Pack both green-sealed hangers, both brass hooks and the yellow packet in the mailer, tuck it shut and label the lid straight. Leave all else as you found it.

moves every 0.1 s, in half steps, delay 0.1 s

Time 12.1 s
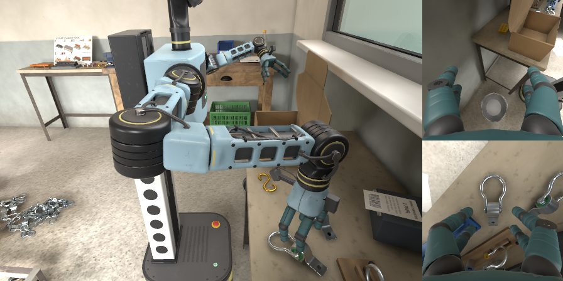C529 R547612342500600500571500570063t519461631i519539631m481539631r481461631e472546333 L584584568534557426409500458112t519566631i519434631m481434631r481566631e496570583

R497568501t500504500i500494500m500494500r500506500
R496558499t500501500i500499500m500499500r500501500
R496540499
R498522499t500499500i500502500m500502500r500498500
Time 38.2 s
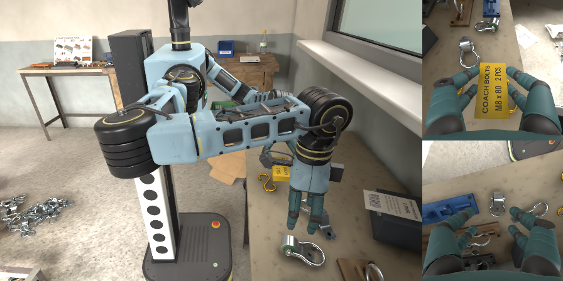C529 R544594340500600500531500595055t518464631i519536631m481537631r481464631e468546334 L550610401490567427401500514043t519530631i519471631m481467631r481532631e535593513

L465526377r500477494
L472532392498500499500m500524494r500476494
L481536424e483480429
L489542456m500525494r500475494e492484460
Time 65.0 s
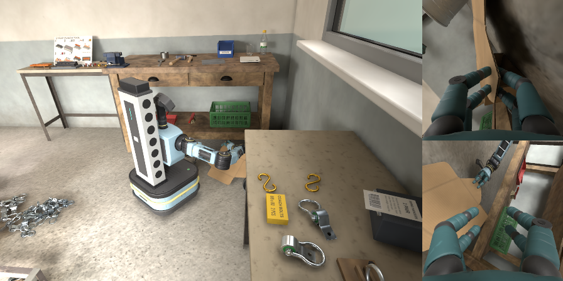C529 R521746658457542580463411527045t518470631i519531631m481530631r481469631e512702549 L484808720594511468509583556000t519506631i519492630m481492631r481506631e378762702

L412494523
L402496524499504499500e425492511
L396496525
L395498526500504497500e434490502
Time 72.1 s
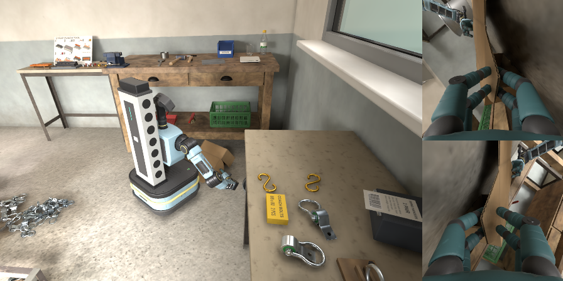C529 R509810665456511589447417483009t518488631i519513631m481513631r481487631e497754571 L437809732592511463512582555000t519506631i519492630m481492631r481506630e349759702

Rt500505500i500495500m500495500r500505500
Ri500495500m500495500r500505500
Rt500502499i500499499m500498499r500501499
R500500500t500506497i500492496m500492496r500508496
Rt500511494i500485492m500485492r500515492
Rt500513493i500481490m500480489r500519490
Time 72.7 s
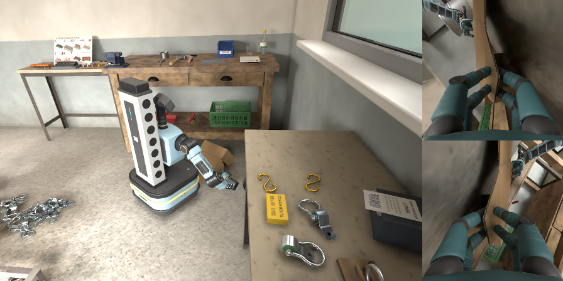C529 R509810665456510589447417483000t518492631i519508631m481508631r481492631e496754571 L437809732592511463512582555000t519506631i519492630m481492631r481506630e349759702

Rm500481490
Rr500517491
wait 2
R501484499497500503500 L500484500496500502500i500518491m500518492r500482490
R503468497495500506500e498492479 L503468500493502505500t500488494i500518490m500518491
R506448497491498510500e496488469 L506448500488502508500r500482489
R508434497487498518500e497484465 L507434498482502511500m500518491
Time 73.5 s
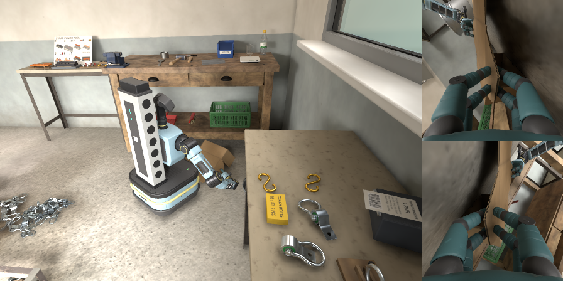C529 R509808665455511589448416484000t518493630i519507630m481507631r481493630e497754570 L437808732592511463512583554000t519506631i519492630m481492631r481506630e347758702

R513420495483496525500e502478462 L510420495474502517500
R514410494477496531500e510474463 L513410495468504520500
R517406491476496535500 L515404492464504522500
R518404489475496537500 L517402491461504522500
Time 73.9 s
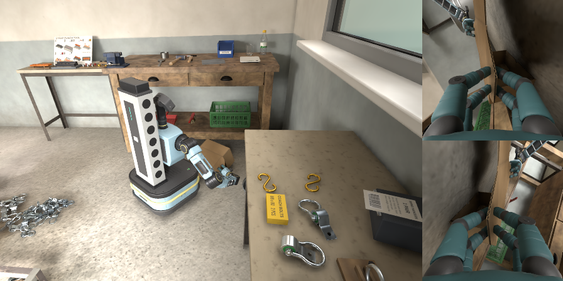C529 R510797665453513587458410491000t518494630i519507630m481507631r481493630e497751564 L438797731591514460505590544000t519505631i519491630m481492631r481506630e341754705

R521404489475498537500e526456472 L518402489461502522500
R522402488475498537500e526456475 L519404488461502522500
R522404488476498538500e523458478 L521404486461502522500
R522406485476498538500e520462481 L523406486461500522500
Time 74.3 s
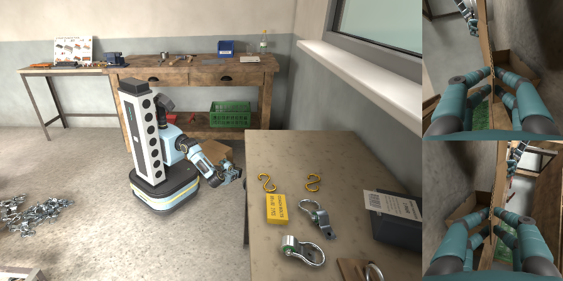C529 R513782663449516584477403504000t518494630i519507631m481507631r481493630e501744559 L441782730588516456494597524000t519505630i519491630m481493631r481506630e336747710

R525410485476500538500e516466485 L525410485460500523500
R523420483478500534500e511476488 L522420485461500522500
R516442488484500526500t500510495e505486494 L516442488472500515500
Re501496499
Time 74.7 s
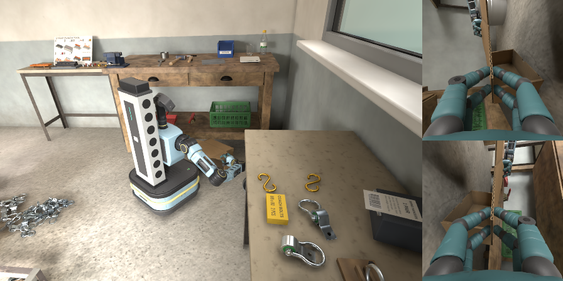C529 R517768661445517582497402518000t518494630i519507631m481507631r481493630e504738556 L445768728586517452482598504000t519505630i519491630m481493631r481506630e334740715

Lt500490495i500520489
R501494499
L500498500
R500498500501500499500
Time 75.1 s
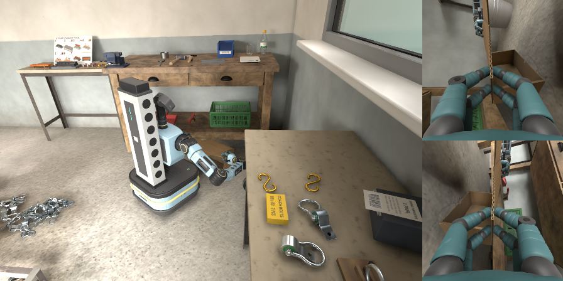C529 R518764660444516581503402522000t518494630i519507631m481507631r481493630e504737556 L446764727585517451478598497000t519505630i519491630m481493631r481506630e334738717

R501496499500500500500 L500496500497500500500
R508476494493500510500 L508476494489498506500
R516454488485502522500e507488495 L515454489478498512500
R523436483479502529500e508484494 L522436485470498518500
R526428483476502532500e507488495 L526428483464498522500
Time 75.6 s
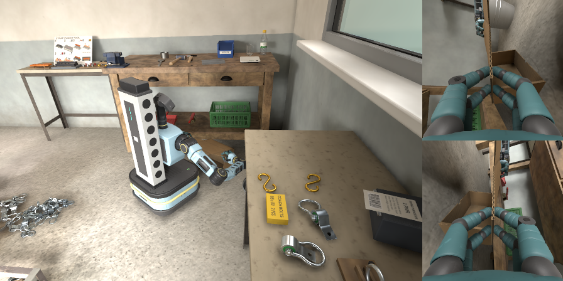C529 R519762659444516581508403524000t518494630i519507631m481507631r481493630e504736555 L447762726585517450476597492000t519505630i519491630m481492631r481506630e334737718

R527428482476502535500e507490498 L527428482461496522500
R529428480475504537500e506492500 L527428482461496522500
R529432480475504537500e506492500 L527432479461494522500
R527432479475506537500e506492503 L526432480463494523500
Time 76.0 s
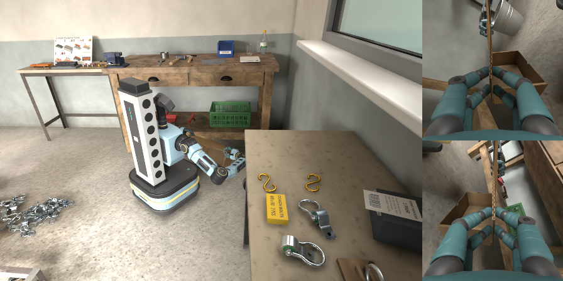C529 R523751656442516580526411537000t518494630i519508631m481507631r481493630e506734555 L451751723584517448465590473000t519505630i519491630m481492631r481506630e335732722

R526434480473506535500t500509496i500481489m500482490e506492503 L526434480463494523500
R526434480473506535500e507492504 L527436482463494523500
R525438482473506535500e511484502 L526438483462492524500
R525440482473506535500e511484502 L525442482462492524500
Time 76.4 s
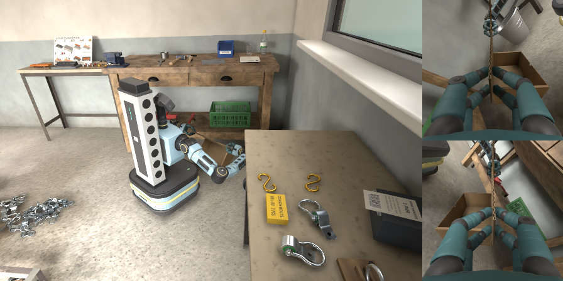C529 R528741653441517579543424548000t518494630i519507631m481507631r481493630e507732555 L456741720583517447455577455000t519505630i519491630m481492631r481506630e337729725

R523444483473508535500e511486502 L523444483463492526500
R525446485473508535500e510492507 L523448483464492524500
R525450485472508534500e510492507 L522448485464492524500
R522448485472508534500e512486505 L522448485464490524500t500491496i500521488m500519490r500482490
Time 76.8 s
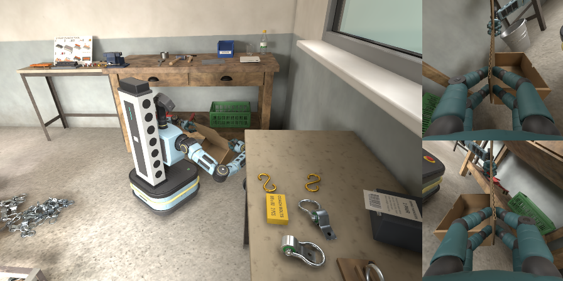C529 R531732651441517579558441556000t518494630i519507630m481507631r481493630e508730555 L460732718583518447448559439000t519505630i519491630m481492631r481506630e340726728

R521448486470510533500e512484505 L521448486464490527500
R518448486472510531500e512484505 L518448489464490527500
R517450491472510531500e513480504 L517450491464490527500
R514450491472510531500e514480505 L515450492466490526500
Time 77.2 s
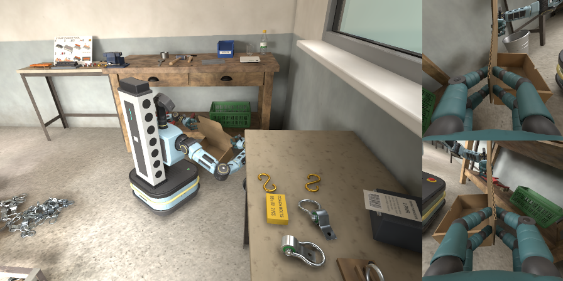C529 R535724648442519579570462561000t518494630i519507630m481507631r481493630e510728556 L463724715582520447444539427000t519505630i519491630m481492631r481506630e343722731

R512450492472510531500e513482506 L512452492467490527500
R511454494472510528500e513480506 L510454495471490525500
R508460497476508524500e513474504 L507462495476492521500
R506470497481506518500 L504470498480492517500
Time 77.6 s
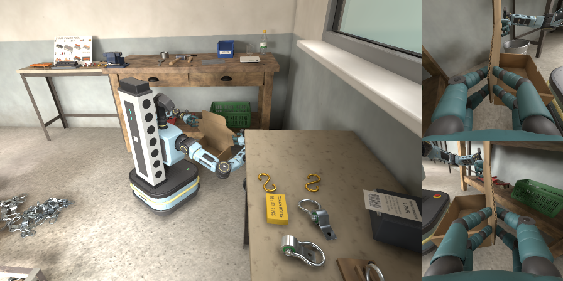C529 R537717647442522579577484561000t518494630i519507630m481507631r481494630e512725557 L465717714582522447443517419000t519505630i519491630m481492631r481506630e346719733

R504480498489504512500 L501480499
R501488499 L500488500
Rm500481489 Lr500483491
L499498501499500501500
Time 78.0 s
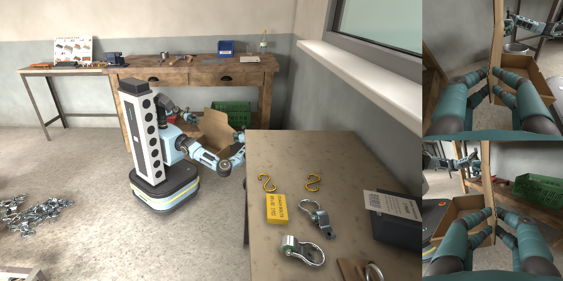C529 R538713647442524578580495560000t518494630i519507630m481507631r481494630e514722557 L466713714582524448445506417000t519505630i519491630m481492631r481505630e347717734

hold
hold
hold
L497498500
R499494499 L497494500
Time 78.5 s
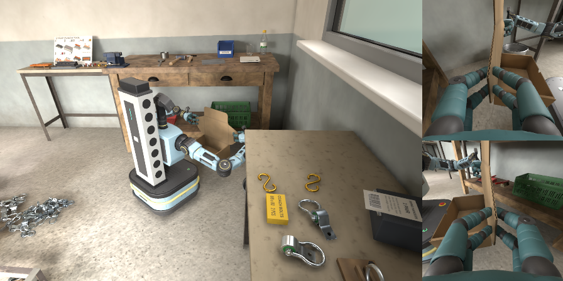C529 R538713647442524578580496560000t518494630i519507630m481507631r481494630e514722557 L466713714582524447445505417000t519505630i519491630m481492631r481505630e347717735

R499488499e500488500 L497488500e497484500
R500476500e500478500 L497478500e497474500
R500466500e500466500 L499466499e497462500
R500456500e500456500 L500456500e500454500
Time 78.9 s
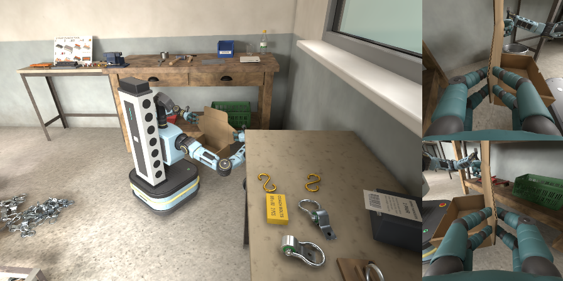C529 R538711647442524578580496560000t518494630i519507630m481507631r481494630e514720557 L466711714582524447445505417000t519505630i519491630m481492631r481505630e347716735

R499446499e500448500 L500446500e500446500
R499436499e500442500 L499438501e500442500
R499428499e501438501 L497428500e501438501
R499428499e501438501 L497428500e501438501
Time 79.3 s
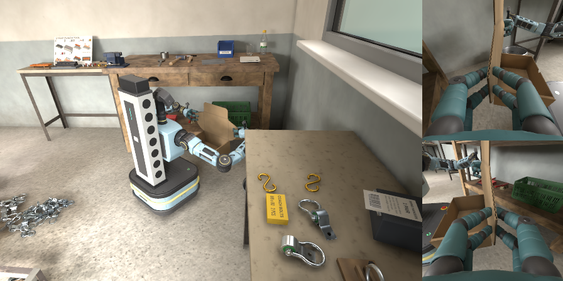C529 R538703647442524578580496560000t518494630i519507630m481507631r481494630e514713557 L466703714582524447445505417000t519505630i519491630m481492631r481505630e347708735

R499434499e501438501 L499434499e500438500
R500436500e500438500 L499436499e500438500
R500438500t500508497i500480489m500480488r500516492e500438500 L500438500e500438500
R500436500e500438500 L499438501e500438500
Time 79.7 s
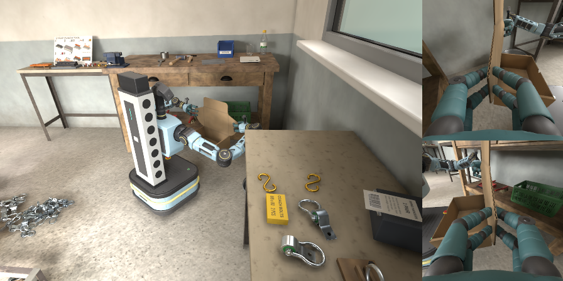C529 R538692647442524578580496560000t518494630i519507630m481507631r481494630e514703557 L466692714582524447445505417000t519505630i519491630m481492631r481505630e347698735

R499436499e500438500 L499438501e500440500
R499436499e500438500 L497438500e500440500
R499438499e500440500 L497440500r500484492e500440500
R499438499e500440500 L499438499e500440500
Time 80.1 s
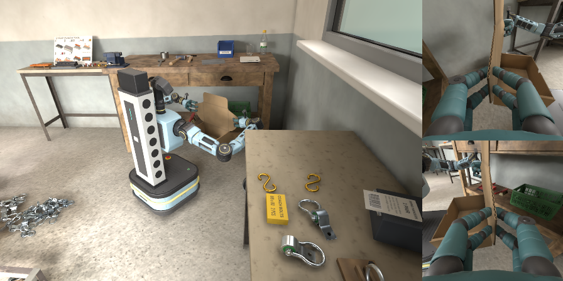C529 R538683647442523578580496560000t518493630i519507630m481507631r481494630e514693557 L466683714582524447445505417000t519505630i519491630m481492631r481505630e347689735

R499438499e500440500 L499436499e500438500
R499438499e500440500 L499438499e500438500
R499438499e500440500 L497438500e500440500
R499440499e500442500 L497440500e500442500
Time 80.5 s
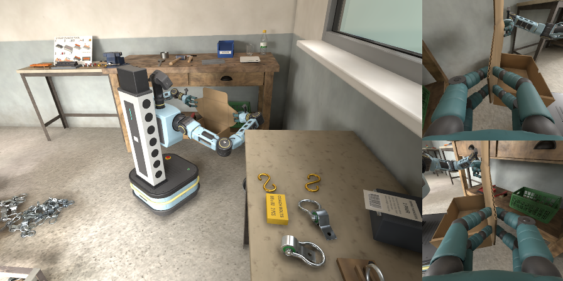C529 R538673647442523578580496560000t518493630i519507630m481507631r481494630e514684557 L466673714582524447445505417000t519505630i519491630m481492631r481505630e347679735

R499442499e500442500 L497442500e500444500
R499440499e501442501 L497442500e500442500
R500442500e500442500 L497442500e500442500
R500440500e501442501 L499440501e500442500
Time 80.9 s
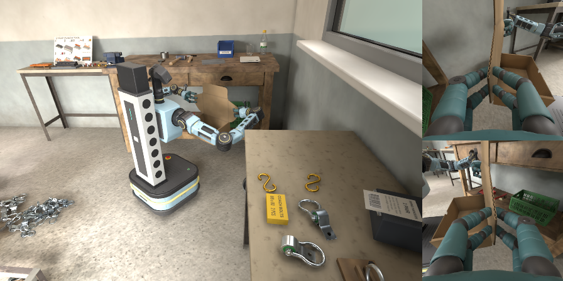C529 R538664647442523578580496560000t518493630i519507630m481507631r481494630e514675557 L466664714582524447445505417000t519505631i519491630m481492631r481505630e347670735

R499440499e500442500 L499440501e500442500
R499440499e500442500 L500442500t500491497m500520489e500442500
R499442499e500442500 L499442499e500442500
R499440499e500442500 L499442499e500442500
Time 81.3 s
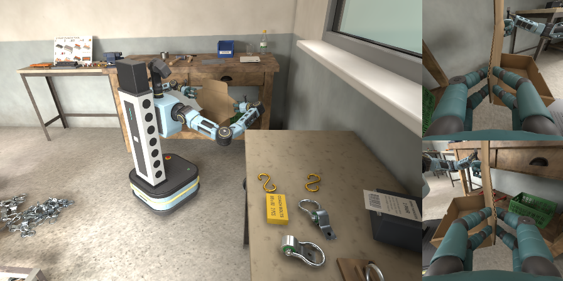C529 R538655647442523578580496560000t518493630i519507630m481507631r481494630e514666557 L466655714582524447445505417000t519505631i519492630m481492631r481506630e347661735

R499440499e500442500 L497440500e500442500
R499442499e500442500 L497442500e500442500
R499442499e500444500 L497442500e500444500
R499444499e500444500 L497444500e500444500
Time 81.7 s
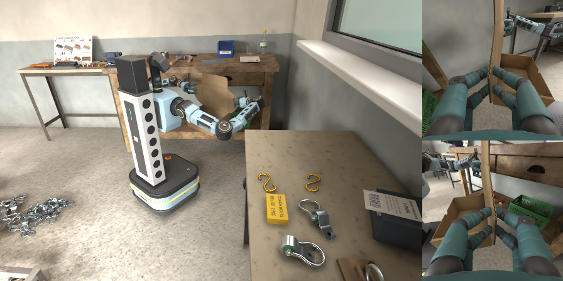C529 R538646647442523578580496560000t518493630i519507630m481507631r481494630e514657557 L466646714582524447445505417000t519505631i519492630m481492631r481506630e347652735

R499444499e500444500 L497444500e500444500
R499448499r500515493e500446500 L497448500e499446499
R499454499e497448500 L497456500e499448499
R499464499e497460500 L497466500e499458499
